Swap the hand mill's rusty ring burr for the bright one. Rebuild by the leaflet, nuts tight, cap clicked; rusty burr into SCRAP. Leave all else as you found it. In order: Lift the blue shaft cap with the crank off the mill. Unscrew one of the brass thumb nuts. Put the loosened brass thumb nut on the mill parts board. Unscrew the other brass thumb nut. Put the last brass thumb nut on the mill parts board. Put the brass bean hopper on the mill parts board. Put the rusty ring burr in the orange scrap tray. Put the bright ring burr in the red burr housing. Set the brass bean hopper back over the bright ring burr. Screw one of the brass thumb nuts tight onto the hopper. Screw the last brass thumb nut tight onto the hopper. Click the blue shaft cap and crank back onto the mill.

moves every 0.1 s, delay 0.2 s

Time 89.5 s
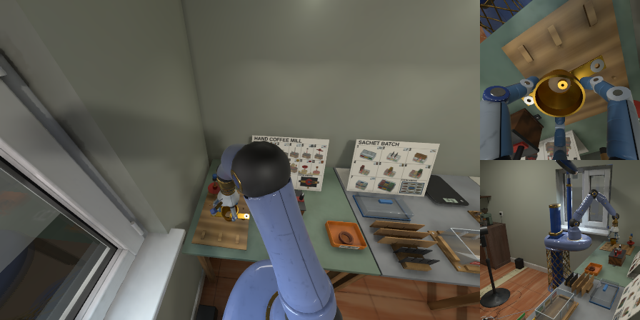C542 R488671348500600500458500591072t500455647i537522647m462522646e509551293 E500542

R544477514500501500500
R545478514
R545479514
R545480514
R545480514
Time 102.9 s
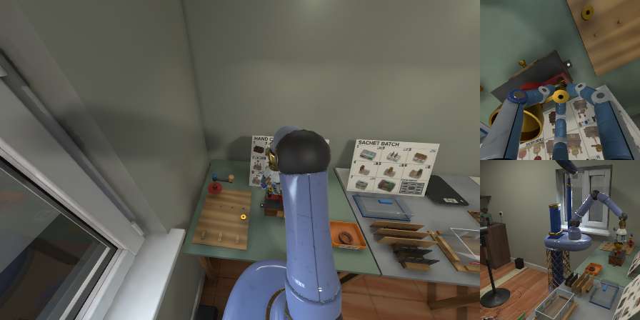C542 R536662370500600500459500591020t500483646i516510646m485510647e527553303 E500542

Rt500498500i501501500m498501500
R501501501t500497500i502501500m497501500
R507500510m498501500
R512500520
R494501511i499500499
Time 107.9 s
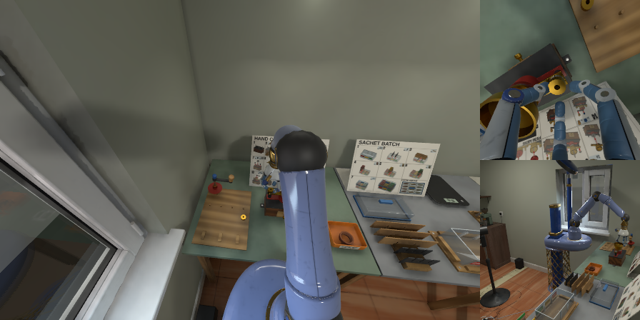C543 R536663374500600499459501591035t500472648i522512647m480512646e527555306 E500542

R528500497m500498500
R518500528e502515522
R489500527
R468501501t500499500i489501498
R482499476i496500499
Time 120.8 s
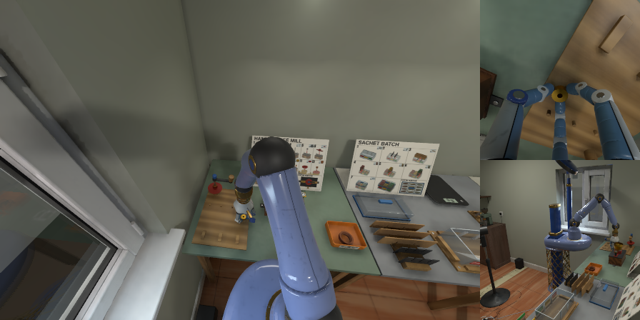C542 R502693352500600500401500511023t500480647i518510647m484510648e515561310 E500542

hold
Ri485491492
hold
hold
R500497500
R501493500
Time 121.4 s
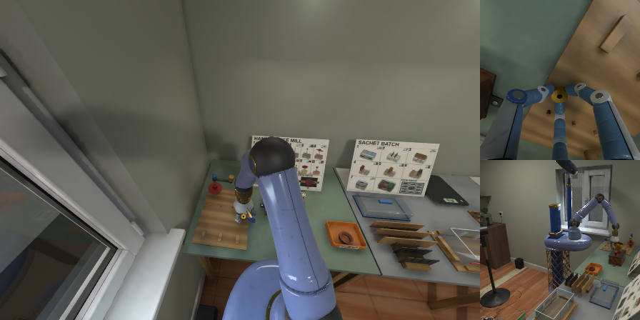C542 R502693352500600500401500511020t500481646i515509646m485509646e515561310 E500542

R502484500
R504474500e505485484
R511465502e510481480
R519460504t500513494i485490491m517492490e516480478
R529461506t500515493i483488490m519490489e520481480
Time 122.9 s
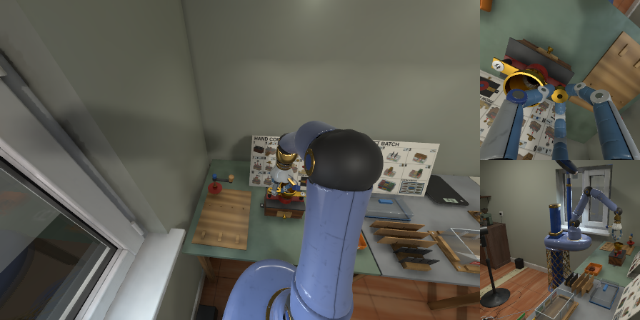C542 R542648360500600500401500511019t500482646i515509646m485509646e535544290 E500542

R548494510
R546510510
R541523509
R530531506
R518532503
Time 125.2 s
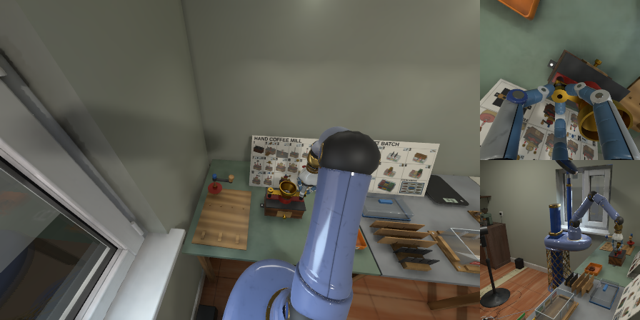C542 R574662367500600500401500510019t500482646i516509646m485509646e549553304 E500542

R500500500500501500500t500501500i499499500m501499500
Rt500499500i501500500m499500500
R500501500500499500500t500499500i501501500m499501500
Rt500498499i501501499m499501499
R499501502t500498499i502501499m498501499
R494500513t500497500m498501500
R489499518t500499500i502501500
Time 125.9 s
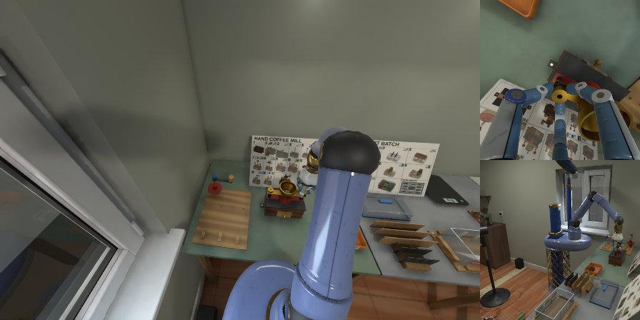C542 R574662367500600500401500510024t500479646i518510647m483510646e549553304 E500542

R489499494
R496499467
R517500474e503493490
R531500504t500508498
R512501526t500502499
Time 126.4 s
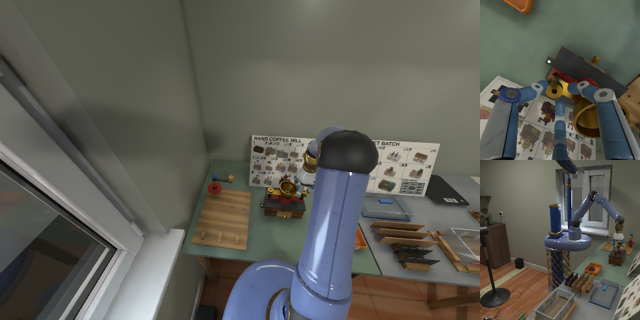C543 R571662365500600500400500510032t500471648i520511646m482511646e547552301 E500542

R483501525m501491498
R472499497t500499500m500498499
R487501470i489502499
R516501475i496500499
R531499504t500508498i499500500
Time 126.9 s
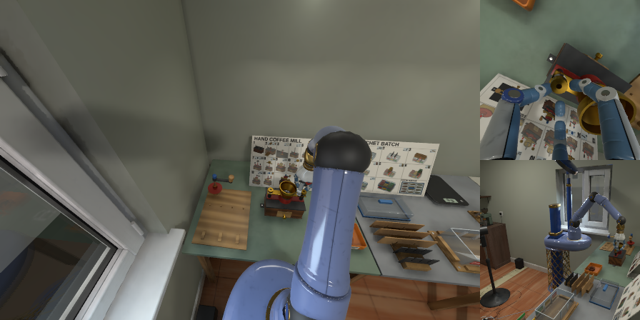C542 R572661369500600500400500510033t500474647i523511647m481511646e547554305 E500542

R512500526t500502500
R482501525m503494499
R472500497m501498500
R488501470i491500498
R516500475i497500499
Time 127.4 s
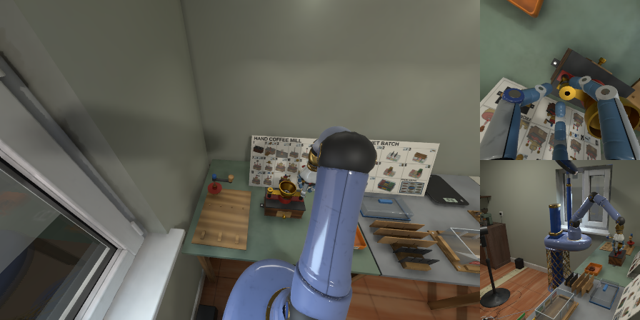C542 R574662371499600499400499510035t500478646i529510648m480512646e548555307 E500542

R531499503t500507498
R512501526
R482501525t500500499m503493498
R472499497t500499500m501498499e484494496
R486501471i491500499
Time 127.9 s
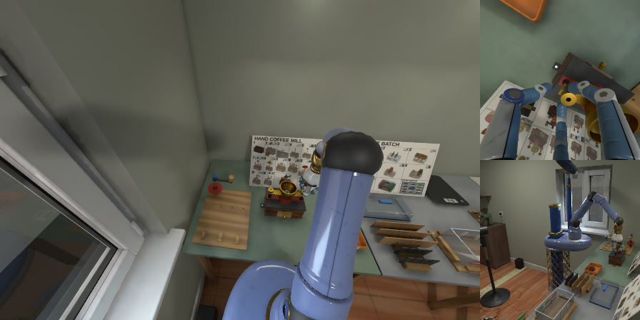C543 R577662368499600499400500510033t500478646i525510647m479513647e550555305 E500542

R516501476i497500499
R531499504t500508498i499500500
R512501526t500502500
R481501525m502494499
R472499496m501498500
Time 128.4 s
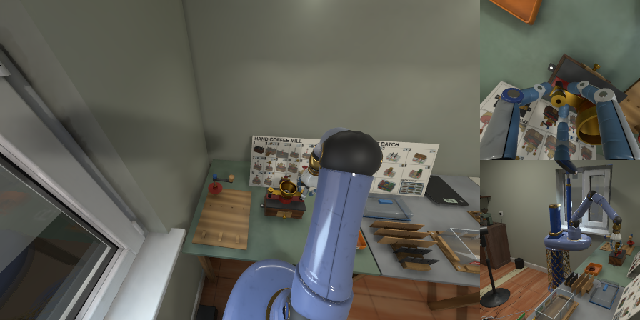C542 R577662366500600500400500510034t500476646i520511646m479519647e550553304 E500542

R487501470i489503498m500499500
R516501475i497500499
R531499504t500507498
R512500526t500502499
R482501525m502494499
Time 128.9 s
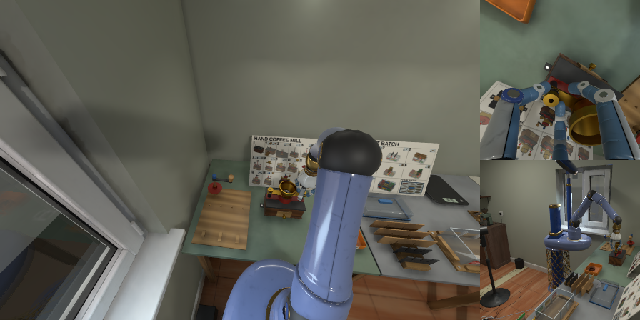C542 R573662364500600501400500510032t500475647i520512646m480515647e548552303 E500542

R472499497t500499500m501498500
R487501470i489503498
R516501475t500503499i497500500
R531499504t500507498e511508509
R511500526t500502499
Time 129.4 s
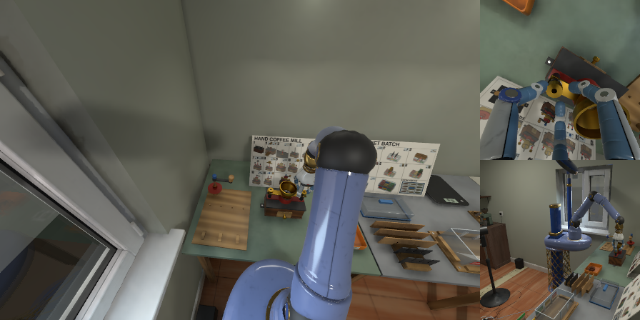C543 R571662365500600500400500510035t500471648i521512646m480512647e547552302 E500542

R481501525m503493498
R472500497m501498499
R487501471t500499501i490502498
R515500475t500503500i497500499
R531499503t500507499
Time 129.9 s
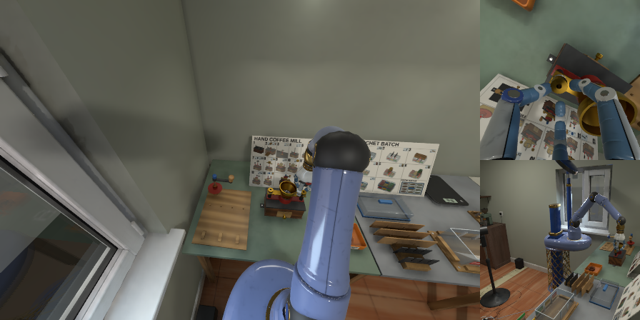C542 R572662369500600500400500510034t500474647i523511647m480512646e547554305 E500542

R512501526t500502500
R481501526m503494499
R471499497m501498500
R487500470i491500498
R516501475i497500499
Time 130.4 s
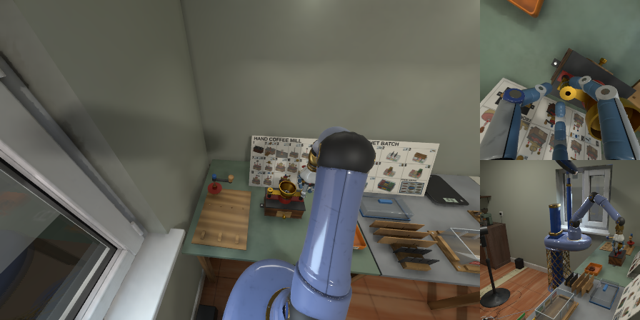C542 R574662370500600499400500510036t500477647i530509648m480512647e548556307 E500542

R531499503t500507498
R511501526t500502499
R481501525t500500499m502494498
R472499497t500499500m501498499e484494496
R488500470i490502499
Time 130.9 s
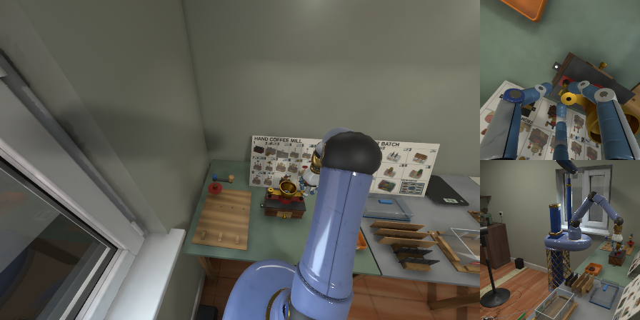C543 R577663368499600499400500510034t500477647i525510647m479513647e549555305 E500542

R516501475t500503499i497500500
R531500504t500507498
R511501526t500502500
R481501525m502494499
R472499497m501498500
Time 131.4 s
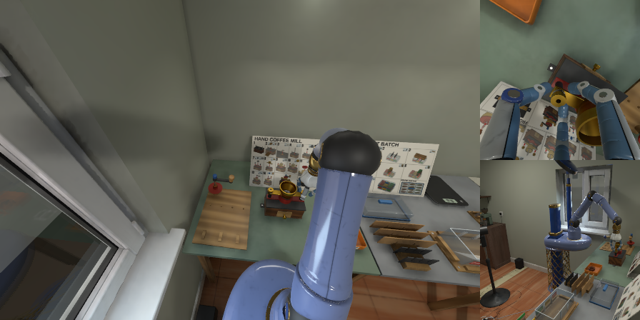C542 R577662366500600500400500510034t500476647i520512647m478519647e549553304 E500542

R487500470i490502498
R516500475i497500499
R531499504t500507498
R511501526t500501499
R481501525m503494498
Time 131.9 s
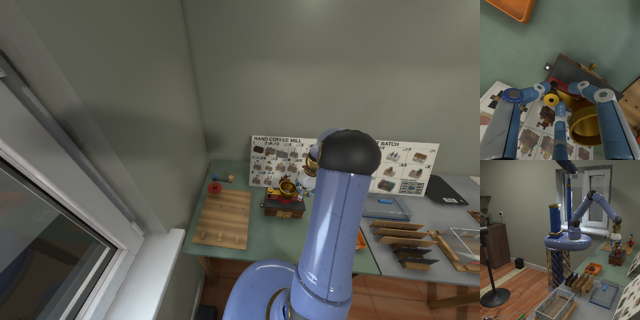C542 R574662364500600501400500510033t500475647i520512647m479515647e548552303 E500542

R471499497i496502499m501498499
R486501471i489504499
R516501475m499500500
R534499501t500508498i499500500e513508507
R531501512t500502500e510511512
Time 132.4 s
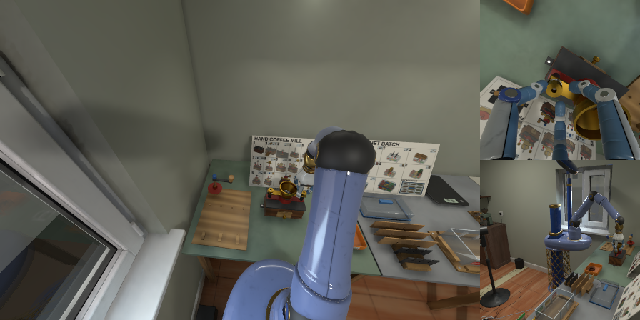C543 R571663365500600500400500510035t500470648i521512647m480512646e547552302 E500542

Rm503491499
hold
Rm501499500
R497500503
R481499514
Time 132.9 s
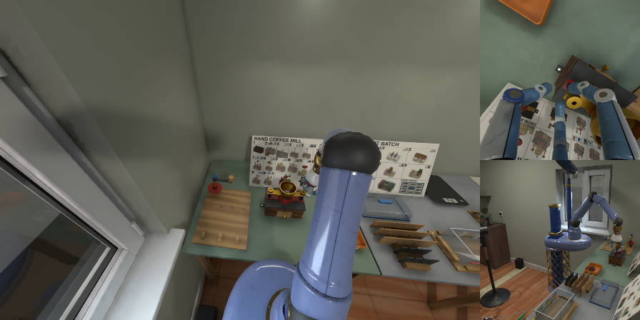C542 R581663366500600500400500510030t500477647i520512647m480512647e551555305 E500542

R466499521
R470500497i498503500
R486501471i490505499
R515500476i496502499
R531499504t500507498i498501500
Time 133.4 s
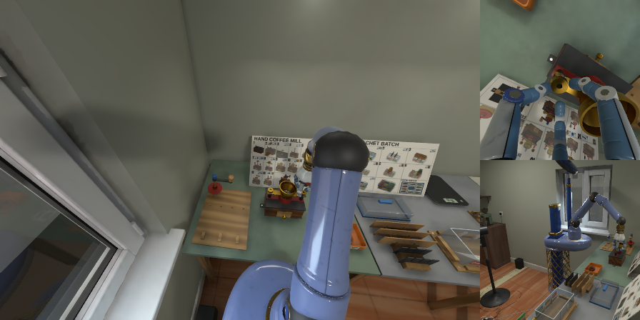C543 R572662369501600500400501510034t500474648i524511647m480512647e546554305 E500542

R512501526t500501499i499501500
R481501525m502494498
R472499497m501498499
R487501470i491500498
R516501475i497500499
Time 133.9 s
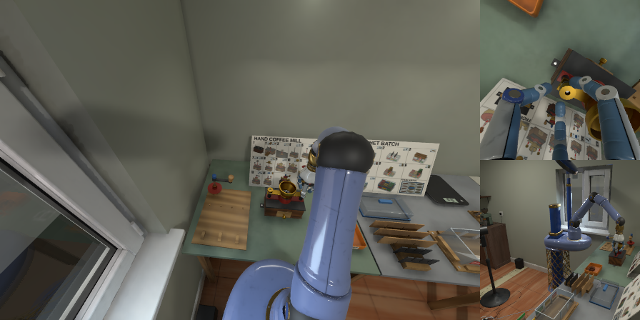C542 R574662370500600499400500510036t500477646i529510648m479512647e548556307 E500542

R531499504t500507498
R511501526t500502500
R481501525m503494499
R472499497m501498500e484494496
R485500470500499500500i491500498
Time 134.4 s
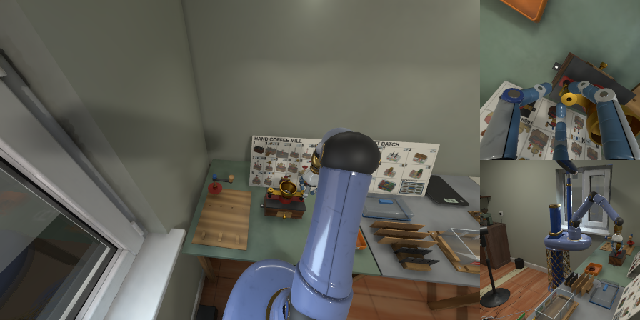C543 R577663368499600499400500510034t500477646i525510647m479513647e549555305 E500542

R502501476499493501500i497500499
R510499503500485500500t500508497i499500500
R510501514500475500500t500502499
R505501507500471500500
R501499500500480500500
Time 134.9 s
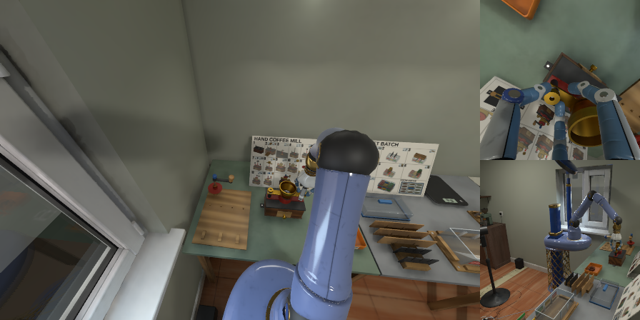C542 R573663366500600500400500499031t500476647i520512646m480511647e548553304 E500542

hold
hold
hold
Rt500502500i498499500m503499500
Rt500504500i496497500m504498500
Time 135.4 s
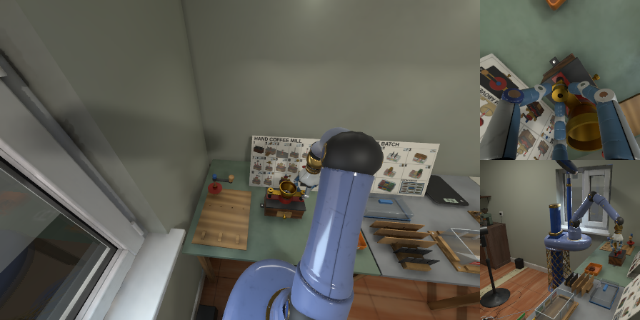C542 R574663367500600500404500471030t500477646i520512646m480511647e550554304 E500542

Rt500504500m505498500
Rt500504500i496497500m505497500
Rt500499500i500500499m505497500
Rt500501499i498499499m502499499
Rt500513494i484491491m515491491
Rt500522489i473484483m525485482
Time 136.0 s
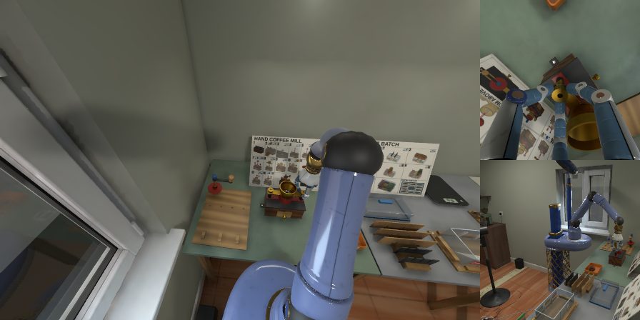C542 R574663367500600500404500471023t500479647i518510647m485509647e550554304 E500542

Rt500522488i472484481m526485481
Rt500523488i471484480m527484480
R500499500500503500500t500525485i469482476m530482476
R500499499500522500500t500527483i466481473m532480473
R500499499500543500500t500528482i464480471m533479471
R500499499500553500500
R500499499500551500500i463482471
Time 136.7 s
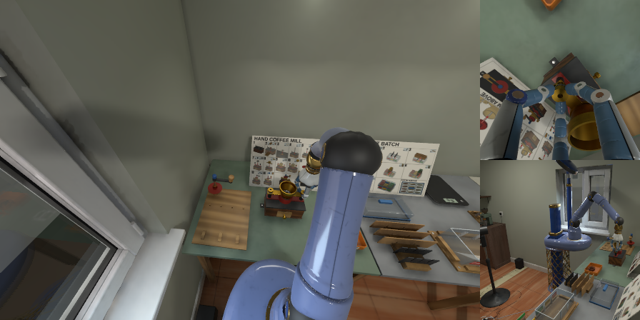C542 R574663367500600500401500483019t500482646i517508646m487509646e549554304 E500542

R499499499500532500500
R499499498500513500500i461485471m529476472
hold
Ri460486470m528474472
Rt500522488i469486480m524482481
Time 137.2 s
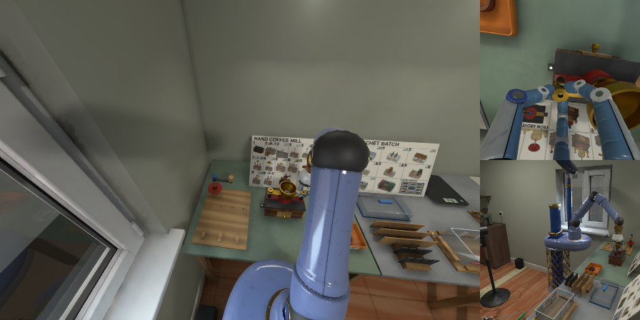C542 R574663367500600500412500548019t500482645i519505646m490512645e545554305 E500542

Rt500508497i488496495m508492495
R498500499t500499500i500500501m499500500
Rt500499500i501501500m499500500
R499500499t500499499m499501499
Rt500499499i502501499m499501499
R500498500t500495500i505504500m494503500
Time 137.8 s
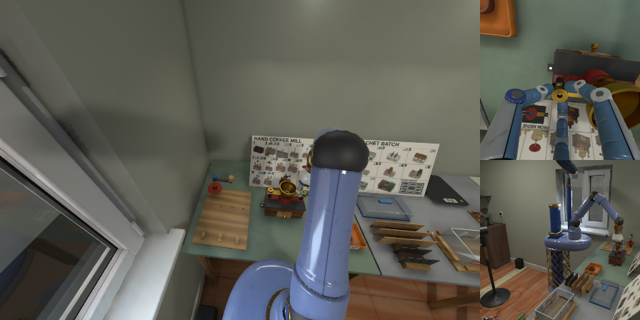C542 R574663367500600500413500548023t500480646i519506647m487513646e545554306 E500542

R500490500t500490500i506506500m488503500
R499480500t500492501i504506501m489502501
R495469500t500497501i502505501m493500501e492491488
R488463502500501500500
R473471506500504500500i500502500
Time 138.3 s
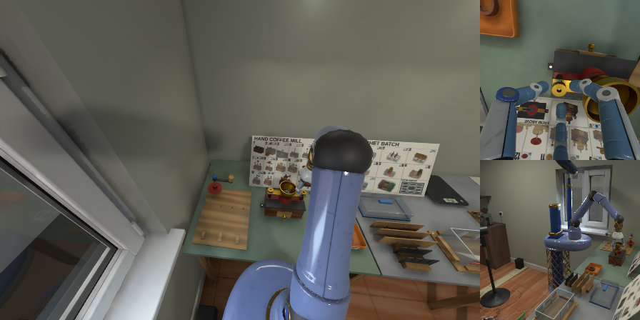C542 R574657367500600500413500548041t500470646i525512646m476516646e545553304 E500542

R459484509499508500500
R450494511499509500500
R448498511500509500500
R449500510500509500500
R449500511500509501500
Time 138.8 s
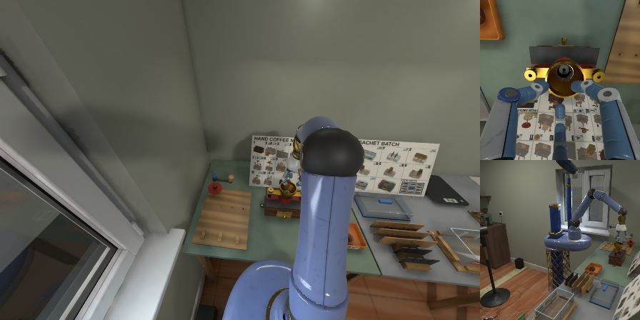C542 R555646371500600500418500558042t500471647i525514647m475515647e537549299 E500542

R448500511500508501500
R449499511500508500500
R449499511500508500500
R449500511500509501500e476509507
R449500511501509501500
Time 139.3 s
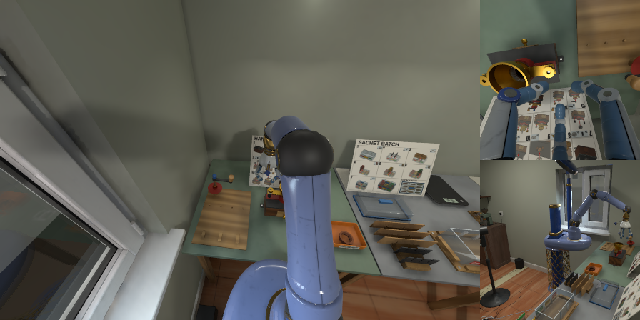C542 R527646377501600500429501570042t500471647i525514647m475515647e527551301 E500542

R448499511501508500500
R448499511500508500500
R449500511500509500500
R449500511501509501500
R448500511501508501500
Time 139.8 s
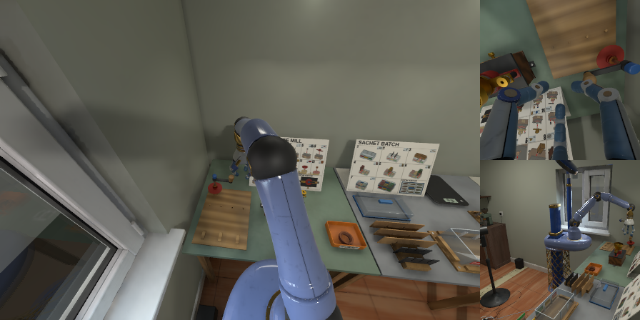C542 R499646382501600499441501581042t500471647i525514647m475515647e514557305 E500542

R449499511500508500500
R450500511500508500500
R454500510501508501500
R462502508501507501500
R477506505
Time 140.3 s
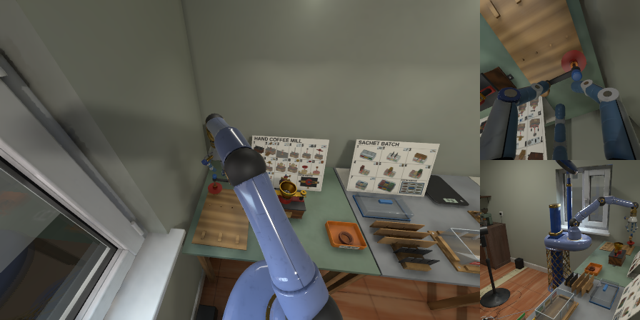C542 R472646388501600499455501589042t500471647i525514647m475515647e502570312 E500542

R491510503
R498506501
R500502500
hold
hold
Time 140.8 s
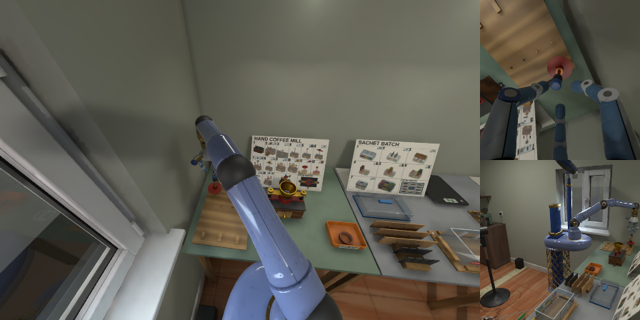C542 R463649389500600500459500591042t500471647i525514647m475515647e497578315 E500542

hold
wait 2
R503505499500501503500t500506500i496497500m504497500
R506512499501501506500
R507518499501500506500t500506500i495497500m504497500
R504519499500499504500t500506500i495498500m505497500
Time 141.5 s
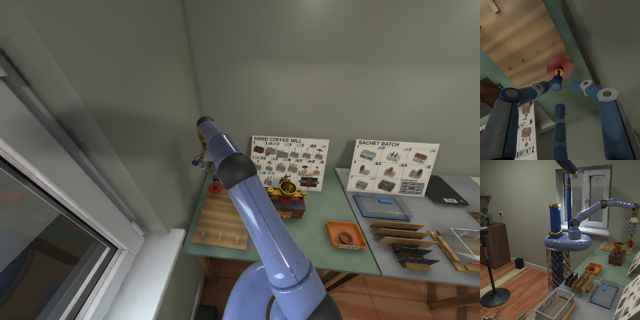C542 R464651389497600500459499591037t500474647i523513647m476514647e497577315 E500542

R501517499500500502500t500506500i495498500m505497500
R501511500t500506500i495497500m505497500
R500505500t500506500i495497500m505497500
R500501500t500506500i495497500m505497500
Rt500502499i499499499m501499499
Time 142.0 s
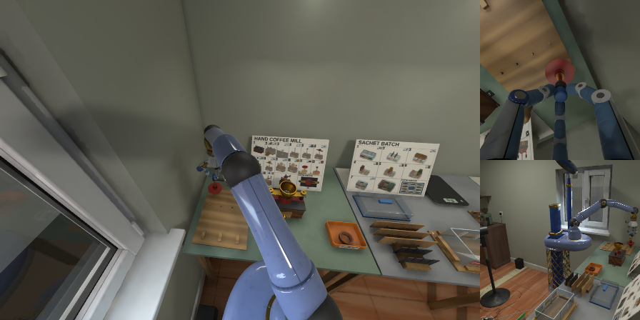C542 R465659389492600501459496591021t500483647i517510647m483510647e499575315 E500542

Rt500510495i487492493m513493493
Rt500519489i476486484m524486484
R500500500t500525484i469482476m531482476
Ri470483477m530483477
Ri471484478
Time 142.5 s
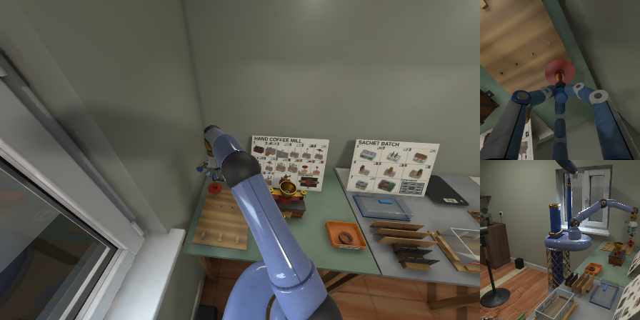C542 R465659389492600501459496591015t500487646i514508646m485508646e499575315 E500542

hold
Rt500522486
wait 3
R501497499
hold
hold
Ri471485479
hold
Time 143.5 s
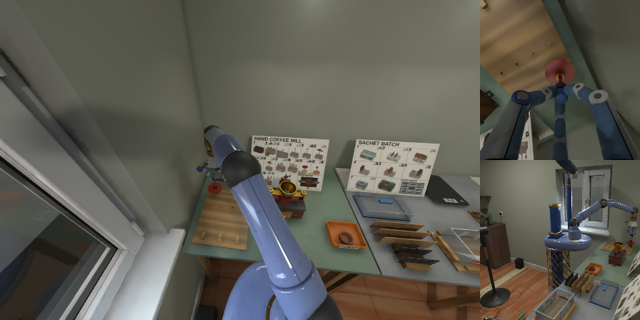C542 R465659389492600501459496591014t500487646i514507646m485509646e500575315 E500542

R498498500500500499500
R495497500500500496500
R493497501499500494500
R492497501499500493500t500520488i474486481m528484480
R494494500499500494500t500515492i479490487m523488486
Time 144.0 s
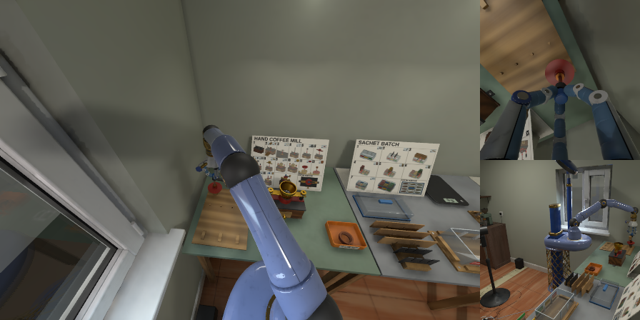C542 R464659389494600501459497591014t500488646i513508646m485508646e498576315 E500542

R497488499m523487485
R499482500
R500481500t500518489i476487484m527486482
R500477500t500521488i474486482m530485479
R501470499t500523486i472484479m532484476
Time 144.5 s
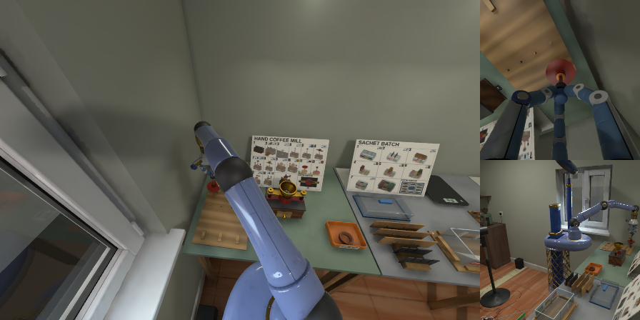C542 R462654389502600499459501591015t500487646i513509646m484508646e495581316 E500542

R506463498
R515458497
R527460494m532485477
R539468491e516467482
R546476488e518466479
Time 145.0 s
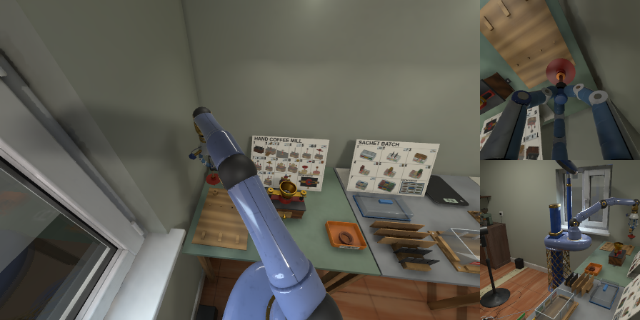C542 R465638389502600500459501591014t500487646i513508645m484508646e498576315 E500542

R549481488
R550484488
R551484488
R550483488
R550483488
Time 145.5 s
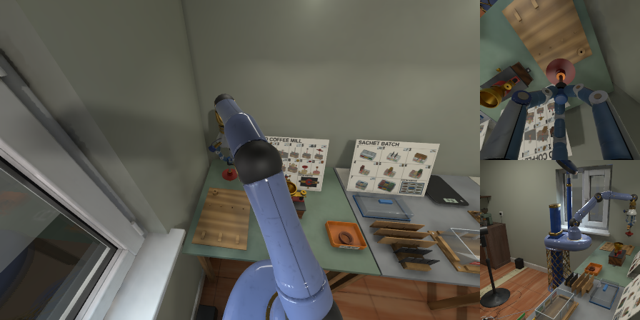C542 R489625383501600500459501591014t500488646i513508645m485508646e509559304 E500542

R550484488
R550485489
R550486489
R551488488
R551490488
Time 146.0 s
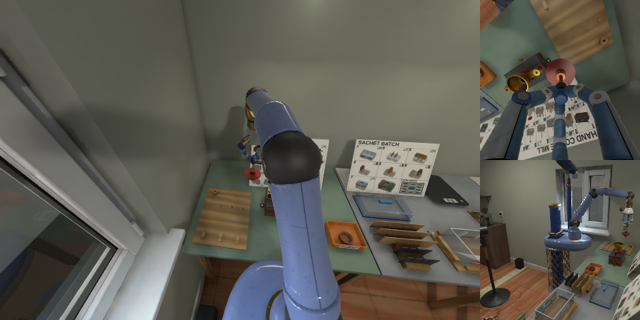C542 R515617378502600500459501591014t500488646i513508645m485508646e521549296 E500542

R552493488
R550496488
R545499489
R536506492t499522487i472485480m532484476
R524515494
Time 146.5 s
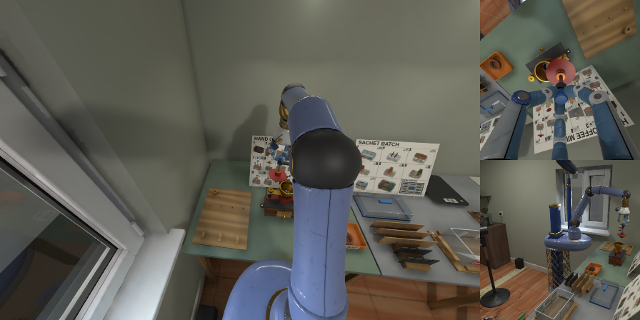C542 R543613371502600500459501591014t500488646i513508645m485508646e530545290 E500542

R513522497
R505525498
R501522499t499522487
R500516499t499522487
R500509500t499522487e496502503
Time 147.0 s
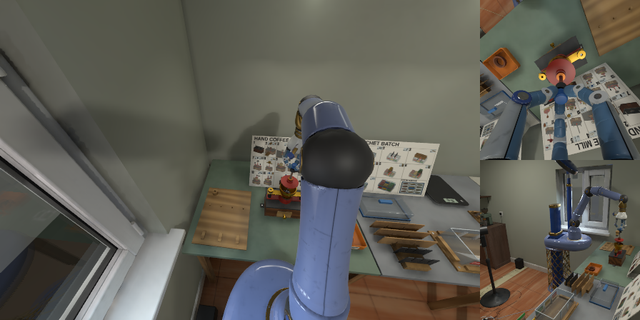C542 R555623369502600500459501591014t500488646i513508646m485508646e533545291 E500542

R500503500t499522487m533485476
Rt499522487
Rt499522486
Rt499521487
Rt499521487
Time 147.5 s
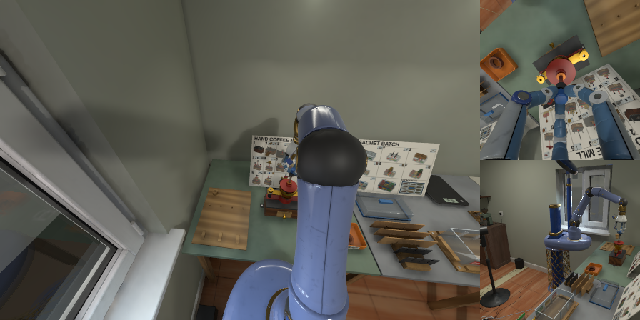C542 R555628369502600500459501591014t500488646i513508646m485509646e532545292 E500542

Rt499521487m532484475
Rt499521487
Rt499521487
Rt499521487
Rt499521487
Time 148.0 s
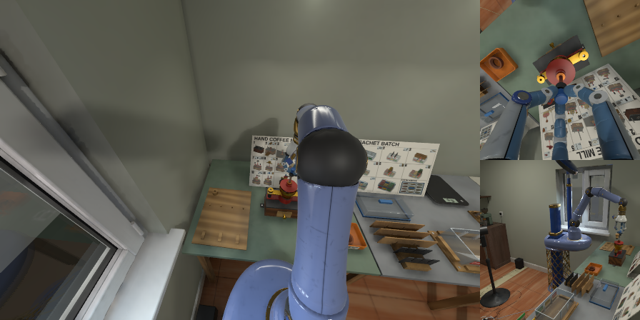C542 R555628369502600500459501591014t500488646i513508646m485509646e532545292 E500542

Rt499521487
Rt499521487
R500500500t499521487
Rt499521487
Rt498521487
Rt498521487
Rt498521487
Rt498521487
R500499498501500500500t498521487
R499499496503500500500t498521487
R499499496503500500500t498521487
